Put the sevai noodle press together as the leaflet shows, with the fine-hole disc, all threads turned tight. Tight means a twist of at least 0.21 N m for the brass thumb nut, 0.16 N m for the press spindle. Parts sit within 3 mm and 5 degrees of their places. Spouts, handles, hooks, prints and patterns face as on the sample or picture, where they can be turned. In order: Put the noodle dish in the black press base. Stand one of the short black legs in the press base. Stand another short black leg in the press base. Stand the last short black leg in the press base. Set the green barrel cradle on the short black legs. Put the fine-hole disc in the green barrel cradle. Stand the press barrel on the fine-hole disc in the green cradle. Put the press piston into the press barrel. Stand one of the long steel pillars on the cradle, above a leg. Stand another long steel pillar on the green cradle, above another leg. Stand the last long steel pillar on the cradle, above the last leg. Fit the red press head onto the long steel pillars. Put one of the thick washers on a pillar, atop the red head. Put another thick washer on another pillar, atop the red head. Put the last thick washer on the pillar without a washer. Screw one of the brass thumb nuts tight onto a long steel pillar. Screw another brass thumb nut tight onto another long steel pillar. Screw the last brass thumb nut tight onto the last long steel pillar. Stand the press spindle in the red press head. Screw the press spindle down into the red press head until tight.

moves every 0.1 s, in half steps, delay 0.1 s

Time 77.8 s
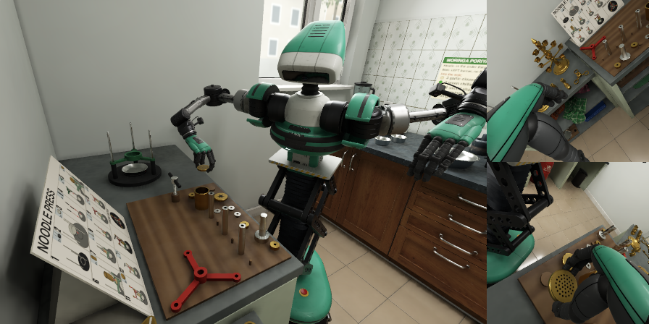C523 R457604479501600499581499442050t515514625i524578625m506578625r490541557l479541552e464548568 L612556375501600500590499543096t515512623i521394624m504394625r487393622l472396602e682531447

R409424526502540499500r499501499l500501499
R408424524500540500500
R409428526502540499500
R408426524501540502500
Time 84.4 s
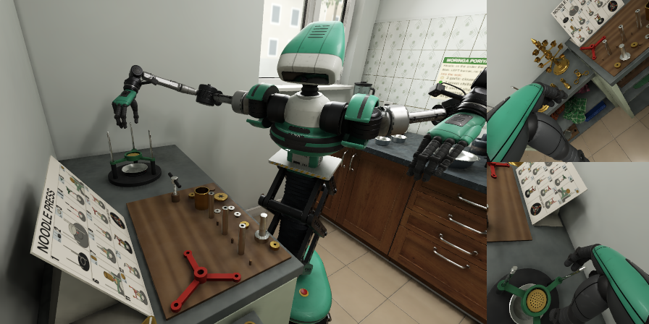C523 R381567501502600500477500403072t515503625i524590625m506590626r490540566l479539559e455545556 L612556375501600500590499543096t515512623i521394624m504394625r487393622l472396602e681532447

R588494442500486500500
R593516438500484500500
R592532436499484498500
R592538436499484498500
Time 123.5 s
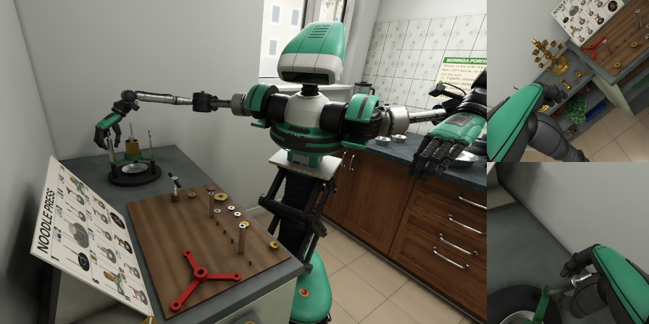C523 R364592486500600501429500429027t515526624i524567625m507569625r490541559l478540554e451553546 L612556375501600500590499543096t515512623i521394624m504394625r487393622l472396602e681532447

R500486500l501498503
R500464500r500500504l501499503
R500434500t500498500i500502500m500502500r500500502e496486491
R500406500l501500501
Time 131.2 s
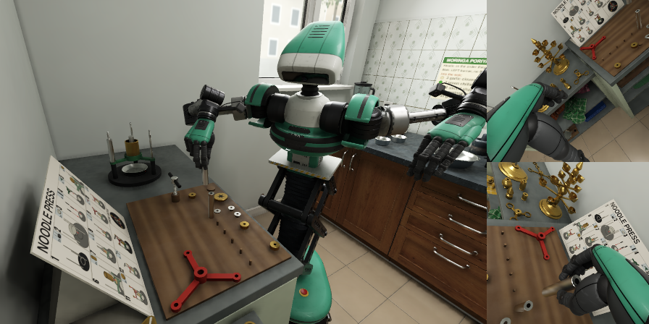C523 R469578421500600500475500403013t515532624i524559625m506559626r490542556l478542551e447560519 L612556375501600500590499543096t515512623i521394624m504394625r487393622l472396602e681532447

R420460587
R420460587
R422458586
R422458586
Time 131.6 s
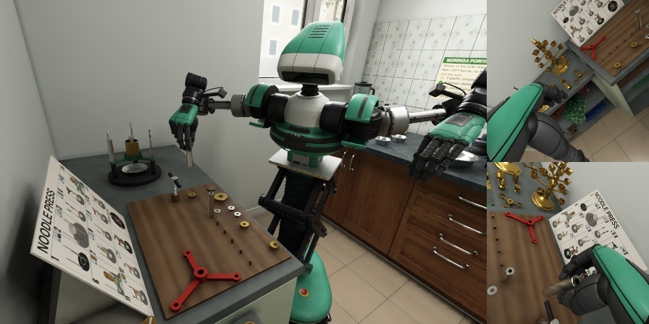C523 R452569441500600500475500403013t515532624i524559625m506559626r490542556l478542551e450550545 L612556375501600500590499543096t515512623i521394624m504394625r487393622l472396602e681532447

R422458586
R422458586
R422458586e533472557
R422458586e532476543
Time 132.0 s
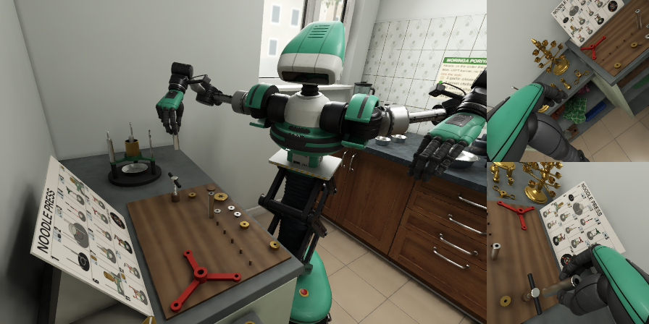C523 R436560459500600500475500403013t515532624i524559625m506559626r490542556l478542551e458542560 L612556375501600500590499543096t515512623i521394624m504394625r487393622l472396602e681532447

R420458587e526484535
R422460586
R422458586
R422460586
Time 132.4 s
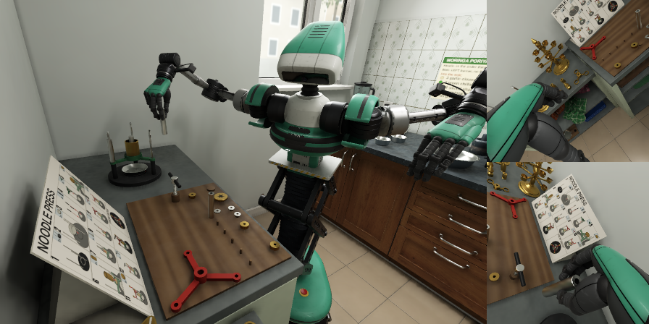C523 R421552476500600500474500403013t515532624i524559625m506559626r490542556l478542551e463539566 L612555375501600500590499543096t515512623i521394624m504394625r487393622l472396602e681532447

R420462587
R424472583
R432486575
R449506554
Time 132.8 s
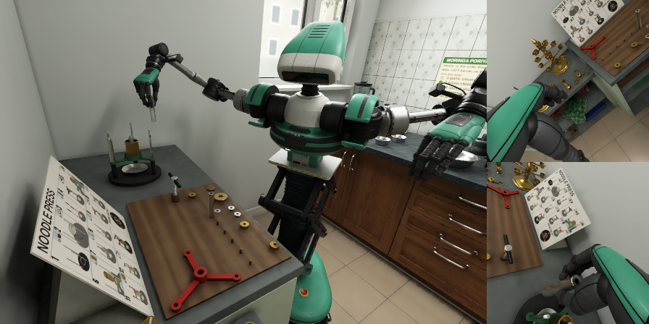C523 R405546494501600499474500403013t515532624i524559625m506559626r490542556l478542551e462539565 L612556375501600500590499543096t515512623i521394624m504394625r487393622l472396602e681532447

R473528529
R493532509
R502518499
R502504499
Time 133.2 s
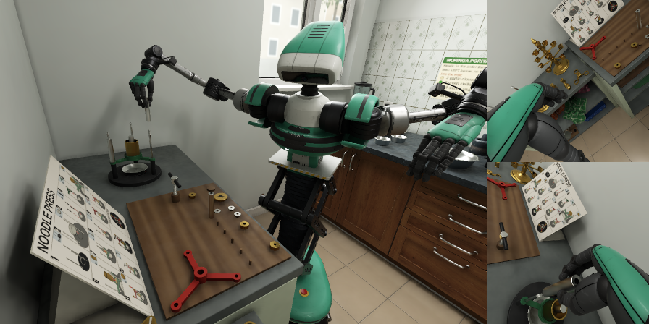C523 R400550499500600500474500403013t515532624i524559625m506559626r490542556l478542551e464539567 L612556375501600500590499543096t515512623i521394624m504394625r487393622l472396602e681532447

hold
hold
R497514499
R494528501
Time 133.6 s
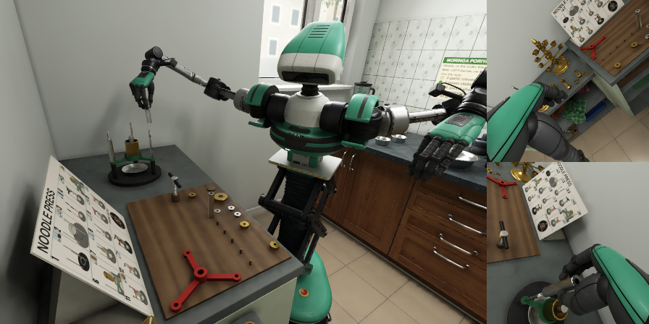C523 R400551499500600500474500403013t515532624i524559625m506559626r490542556l478542551e464539567 L612556375501600500590499543096t515512623i521394624m504394625r487393622l472396602e681532447

R494534501
R498528501
R500520500
R503512501
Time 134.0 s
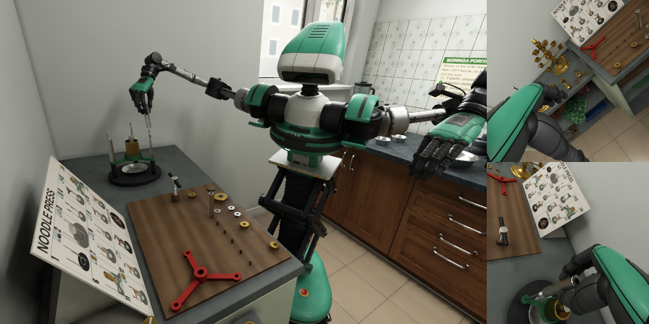C523 R399558499500600500474500403013t515532624i524559625m506559626r490542556l478542551e466538569 L612556375501600500590499543096t515512623i521394624m504394625r487393622l472396602e681532447

R500506500
R500504500
R500506500
R501508502
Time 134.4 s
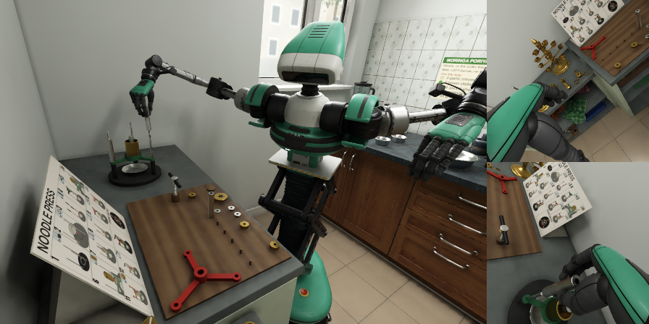C523 R399559499500600500474500403013t515532624i524559625m506559626r490542556l478542551e466538569 L612556375501600500590499543096t515512623i521394624m504394625r487393622l472396602e681532447

hold
hold
hold
hold
hold
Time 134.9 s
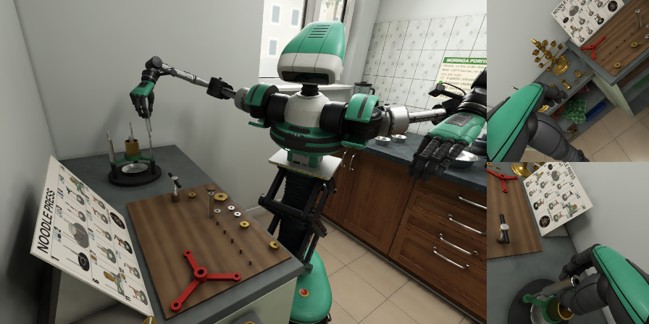C523 R399560500500600500474500403013t515532624i524559625m506559626r490542556l478542551e467538570 L612556375501600500590499543096t515512623i521394624m504394625r487393622l472396602e681532447

R502498499
hold
R502498499
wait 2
R502522499
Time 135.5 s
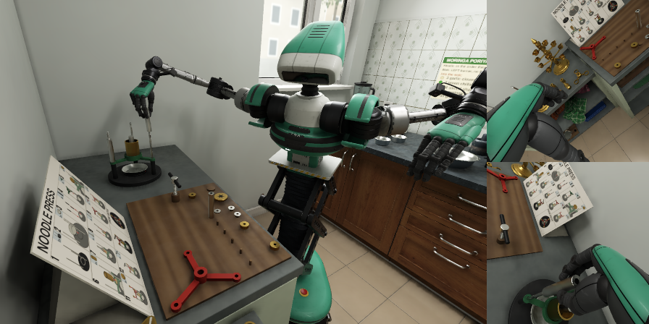C523 R399560499500600500474500403013t515532624i524559625m506559626r490542556l478542551e467538570 L612556375501600500590499543096t515512623i521394624m504394625r487393622l472396602e681532447

R504548500
R504576500
R503588503
R503598501
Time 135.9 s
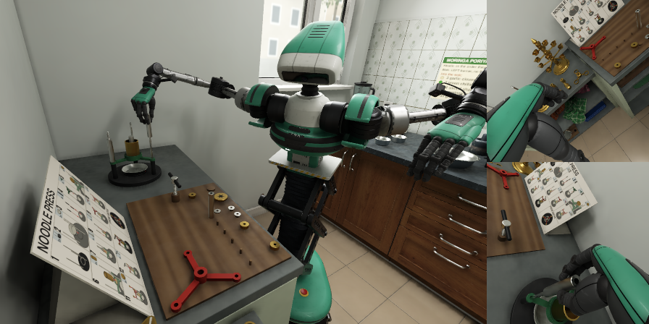C523 R400571499500600500474500403013t515532624i524559625m506559626r490542556l478542551e469537573 L612556375501600500590499543096t515512623i521394624m504394625r487393622l472396602e681532447

R501596502
R500578500
R500558500t501509497i499497499m500496498r500501500
R502532499t500503499i500499500m500498499r500501500
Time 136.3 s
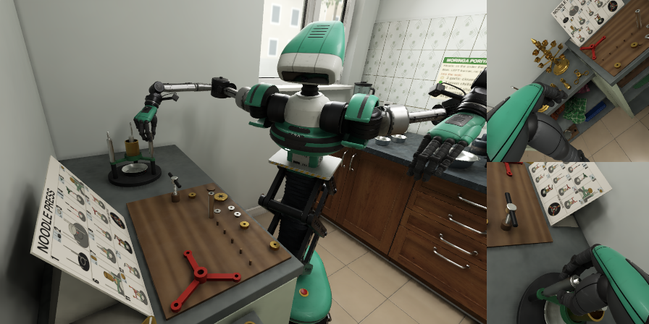C523 R400589500500600500474500403013t515531624i524559625m506559626r490542556l478542551e470537573 L612556375501600500590499543096t515512623i521394624m504394625r487393622l472396602e681532447

R502514499t500499500i500501500m500501500r500499500
Rt500499500i500501500m500501500r500499500
R500500500t500498500i500502500m500502500
Rt500498500i500503500m500503500
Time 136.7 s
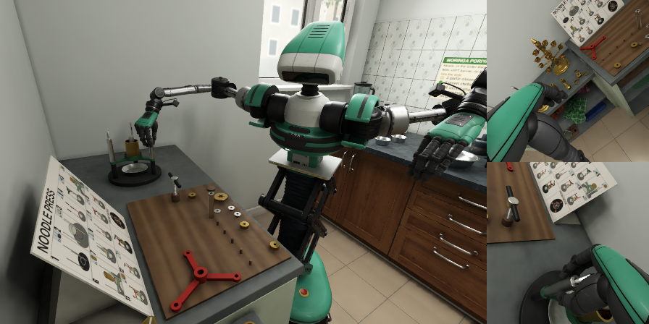C523 R400592500500600500474500403016t515529624i524560625m506560626r490542556l478542551e470538573 L612556375501600500590499543096t515512623i521394624m504394625r487393622l472396602e681532447

Rt500495500i500506500m500507500r500500501l500499501
Ri500506500m500507500r500498503l500498504
Rt500498500r500499506l500499503
Ri500502500r500499504l501498503
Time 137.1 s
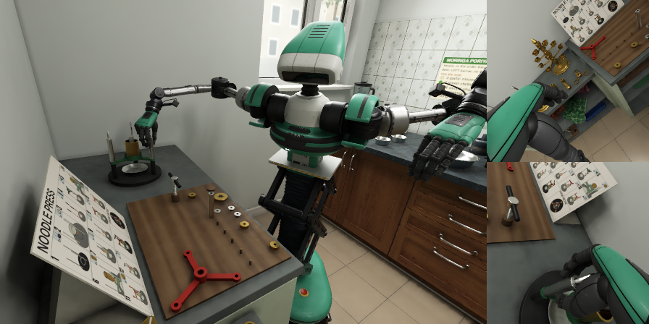C523 R400592500500600501474500403027t515525624i524567625m507567626r491541559l478540554e470538573 L612556375501600500590499543096t515512623i521394624m504394625r487393622l472396602e681532447

R500488500i500501500r500500503l501499504
R500466500r500500502
R500436500t500498500i500502500m500502499l500501503
R501408502i500502500r500500502l500500502
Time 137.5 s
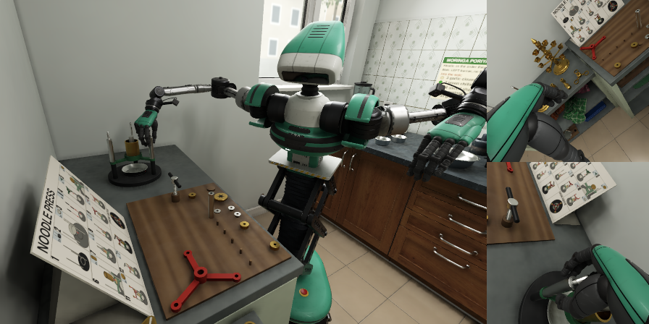C523 R400588500500600500474500403028t515525624i524568625m507569626r491540563l479539558e470537573 L612556375501600500590499543096t515512623i521394624m504394625r487393622l472396602e681532447

R506398498r500500502
R513404490500498500500
R530430470500494500500r500500502e490508491
R554462448502488499500
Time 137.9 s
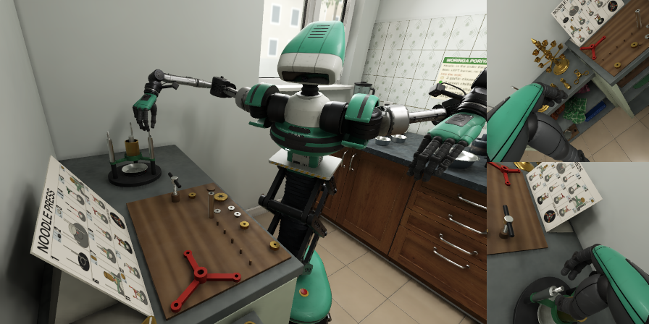C523 R402569498499600500475500403032t514523624i524570625m507570625r491540565l478539560e469537572 L612556375501600500590499543096t515512623i521394624m504394625r487393622l472396602e681532447

R574496429501486497500
R582518423500484500500
R584532422500484500500
R582536423499484498500
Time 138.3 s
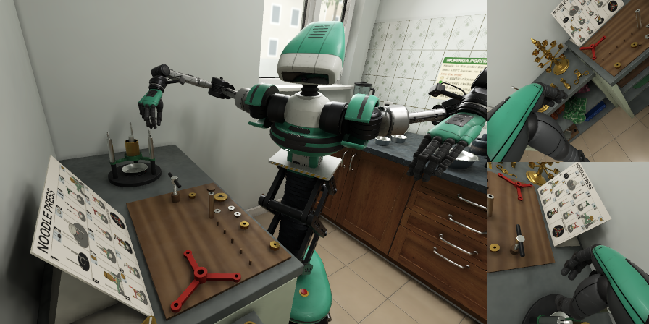C523 R416569484499600501485501401032t514523624i524570625m507570625r491540566l478539560e468538571 L612556375501600500590499543096t515512623i521394624m504394625r487393622l472396602e681532447

R581540424499484498500
R580540422497484499500
R581540424498484501500
R581538424500484500500
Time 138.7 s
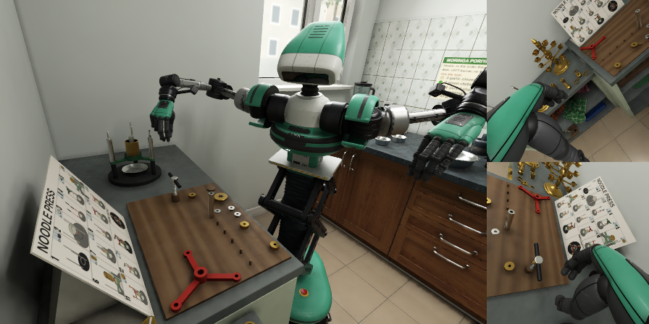C523 R430576470500600501494501400032t514523624i524570625m507570625r491540566l478539560e465539568 L612556375501600500590499543096t515512623i521394624m504394625r487393622l472396602e681532447

R581538424500484500500
R582538423499484498500
R581538424497484499500
R581538424498484501500
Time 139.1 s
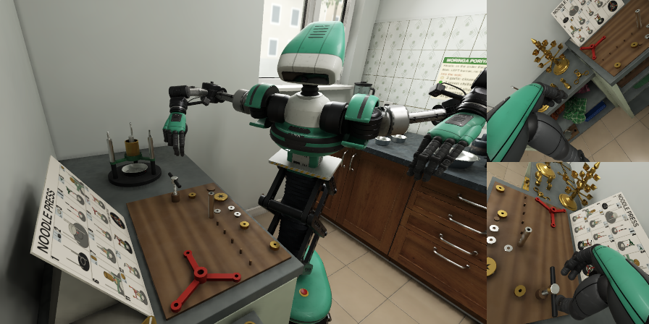C523 R446584455500600501505501400032t514523624i524570625m507570625r491540566l478539560e458544560 L612556375501600500590499543096t515512623i521394624m504394625r487393622l472396602e681532447

R581538424500484500500
R581540424500484500500
R579542425500484500500e474546413
R578544427498486501500
